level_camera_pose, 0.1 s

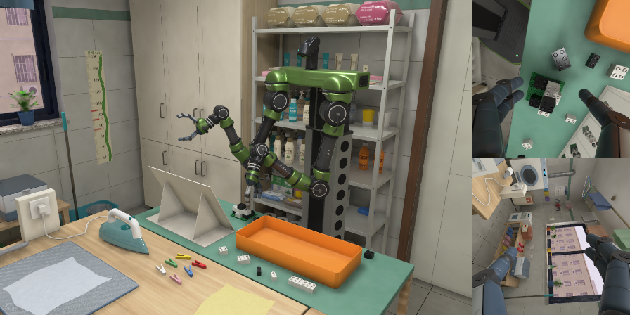R -295 435 1980, -95 0 -31, 0 -100 0, 106, tips 0 -63 146, 12 61 147, -12 61 147. L 79 732 1717, 2 100 5, -47 5 -88, 86, tips 0 52 145, 12 -51 147, -12 -51 147. Base. Camera 840, 0 29 96, 100 0 0
R426609745405500469500400500106t500500500i500500500m500500500 L520683679502600505453505412086t500500500i500500500m500500500 B500500500

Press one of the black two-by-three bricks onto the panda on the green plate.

L537683669502600503477503403088t500501500i500499500m500499500
